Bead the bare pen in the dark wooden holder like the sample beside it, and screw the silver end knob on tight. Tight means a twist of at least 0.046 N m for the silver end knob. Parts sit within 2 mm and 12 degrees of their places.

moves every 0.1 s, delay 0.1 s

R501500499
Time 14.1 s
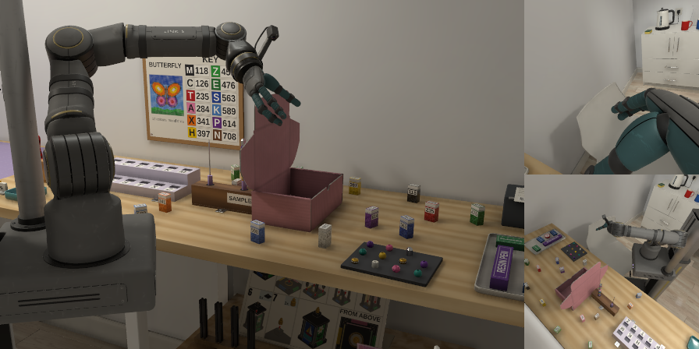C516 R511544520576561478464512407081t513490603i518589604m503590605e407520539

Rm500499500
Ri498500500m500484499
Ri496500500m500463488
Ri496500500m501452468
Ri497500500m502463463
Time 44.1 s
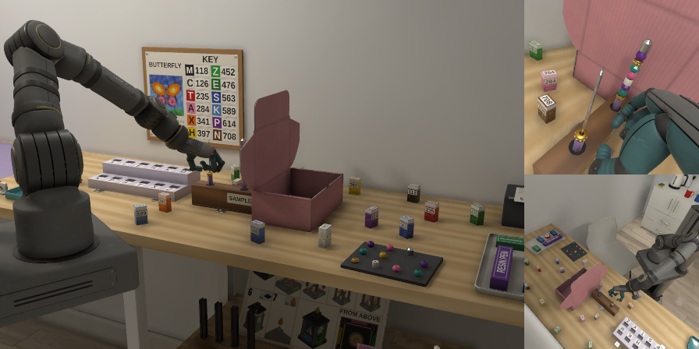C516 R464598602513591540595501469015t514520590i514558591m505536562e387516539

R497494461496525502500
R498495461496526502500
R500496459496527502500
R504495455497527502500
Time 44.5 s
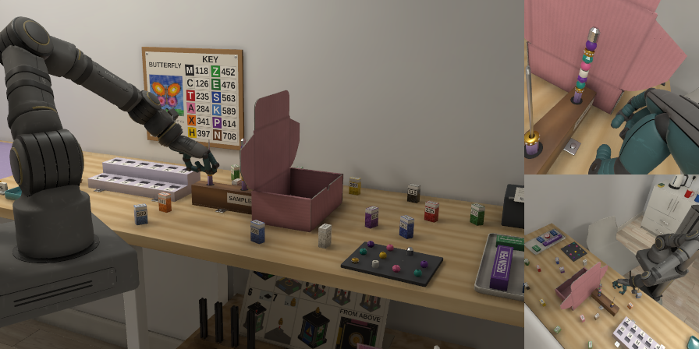C516 R463596590520593532584501445015t514520590i514558591m505536562e384515537

R511494447497526502500
R518493440498524501500
R527492435499519500500e509486487
R534491434500514499500e512485486
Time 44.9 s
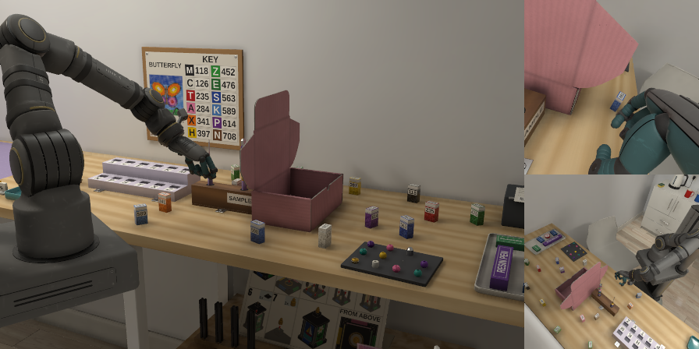C516 R467594573526593524567501426015t514520590i514558591m505536562e384513534

R541491435501508498500
R546491437502504498500
R550493440502501497500
R554496442502500497500
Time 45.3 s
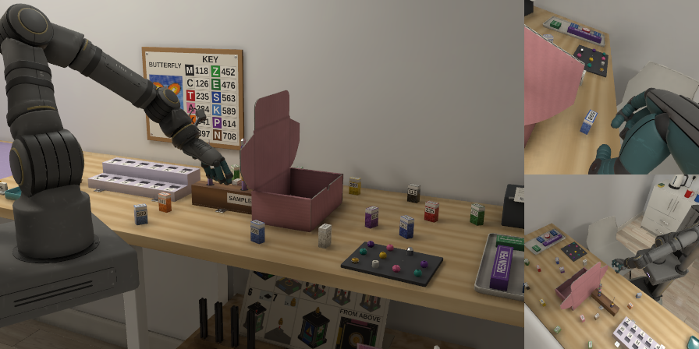C516 R478592556529593524562501421015t514520590i514558591m505536562e387510531

R557500446502501497500
R559503448
R562506451501503498500
R563508454501504498500
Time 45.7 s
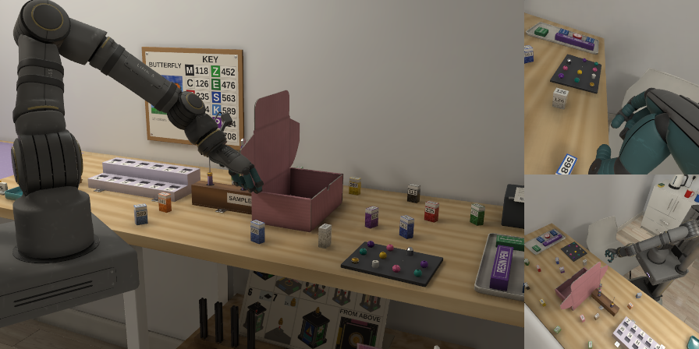C516 R495592540531591525561501421015t514520590i514558591m505536562e396507531

R565511457501505498500
R566513459501506498500
R567516461500507499500
R568517463500508499500
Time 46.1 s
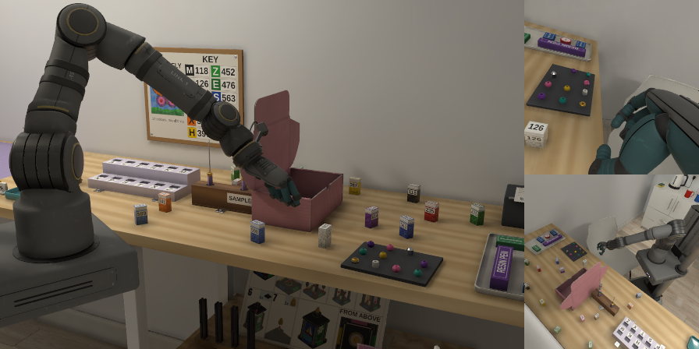C516 R514595527534591524557500418015t514520590i514558591m505536562e413510534

R568519464500508500500
R568520465501508500500
R568520465501508500500
R568520466501509500500
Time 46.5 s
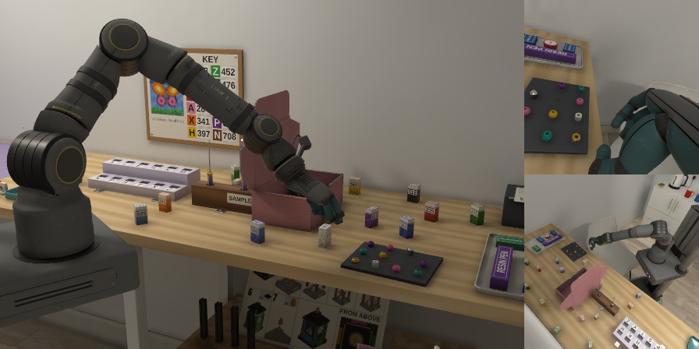C516 R537601514536591521549500413015t514520590i514558591m505536562e438519533

R568520466501509499500
R567521467500509499500
R564522468500508499500
R559524471500507500500
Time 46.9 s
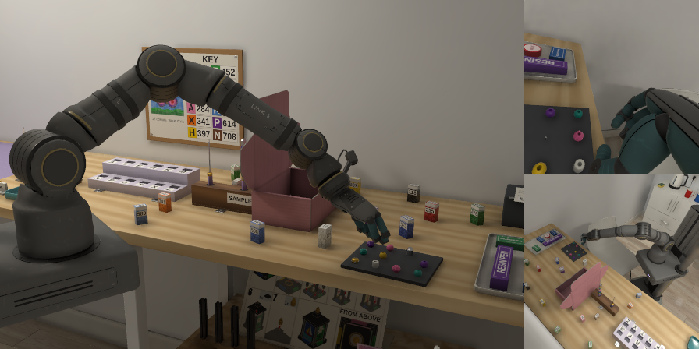C516 R557606504538591517541500409015t514520590i514558591m505536562e455532526

R543525479501505500500
R526526488
R511520496
hold
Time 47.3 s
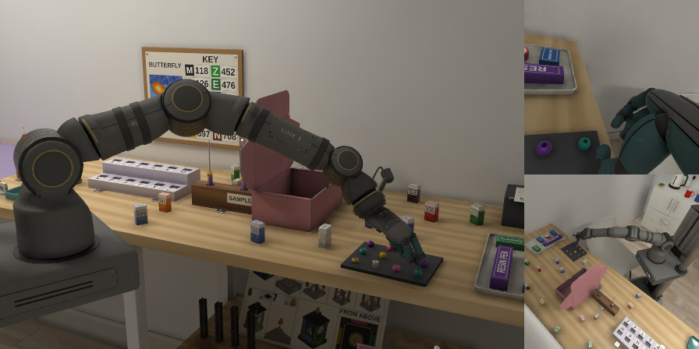C516 R567613498539591516537500407015t514520590i514558591m505536562e463543520

hold
hold
hold
hold
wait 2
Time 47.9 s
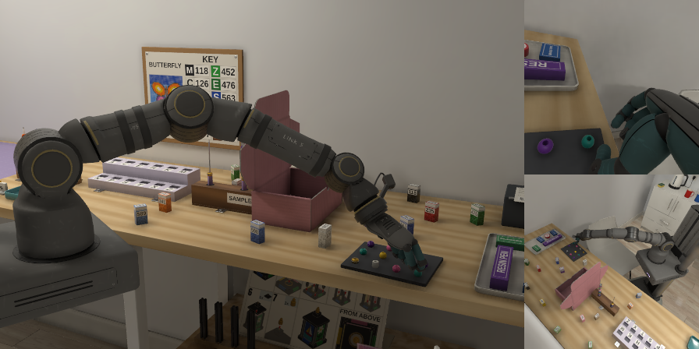C516 R568615498539591516537501407015t514520590i514558591m505536562e464546519

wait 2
R505503503
R511508506
R514512507
R513514507499500500500
R508514504
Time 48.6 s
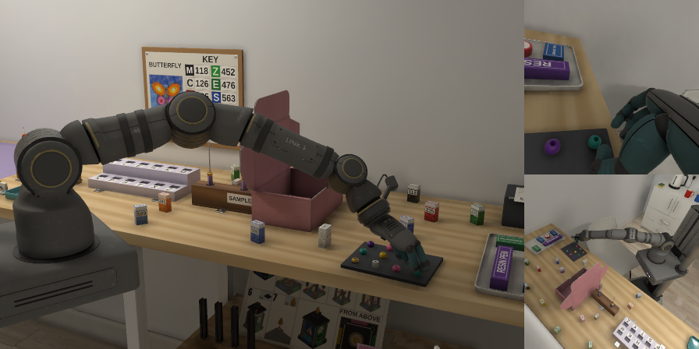C516 R570617500539591516537500407015t514520590i514558591m505536562e465550518

R504513502
R501509500
R501505500
hold
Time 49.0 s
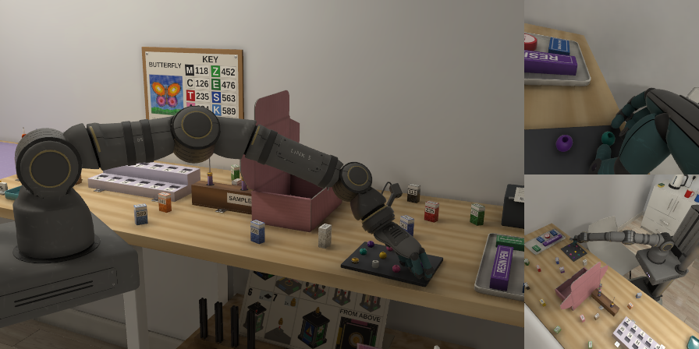C516 R572621501539591515537500407015t514520590i514558591m505536562e467556517

R500501500t500502500i500497500
Rt501505500i501495500
hold
Ri501495500
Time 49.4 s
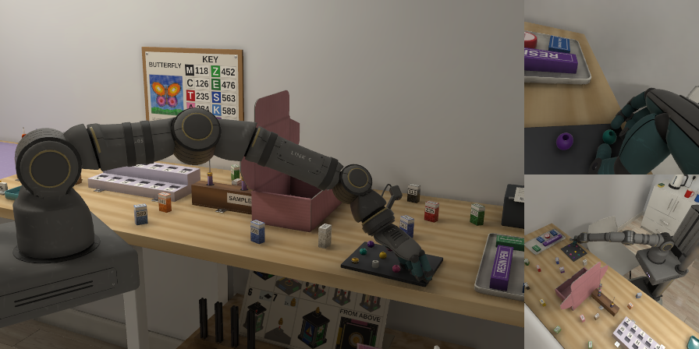C516 R572622501539591515537500407011t514523590i515555591m505536562e467556517

Rt500502500i500495500
Ri500495500
Rt500502500i500495500
Rt500498500i500499500
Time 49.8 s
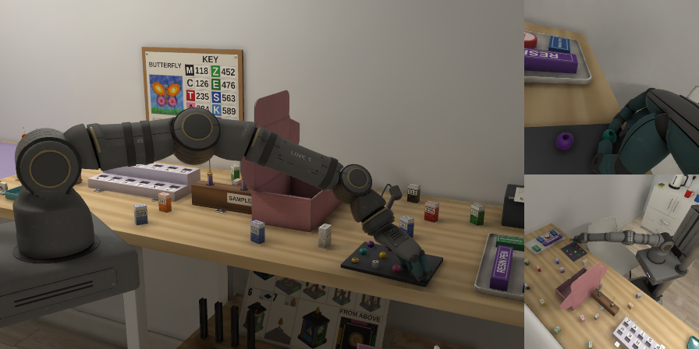C516 R572621501539591515537500407006t515525590i515550592m505536562e467556517

Rt500501499i500498499m500500499
Rt501503498i501497497m500500497
hold
Rt500504499i501496498m500500497
